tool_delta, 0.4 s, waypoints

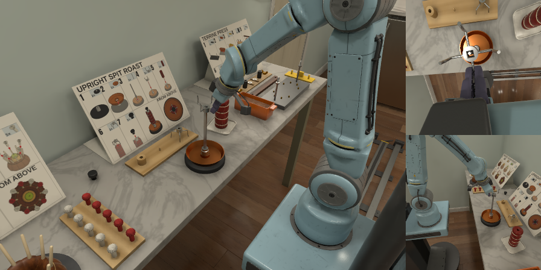R 41 487 797, -33 92 21, 54 0 84, 3. Base. Camera 722, 0 60 80, 100 -1 0

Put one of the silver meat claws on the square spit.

R463500583500498500497
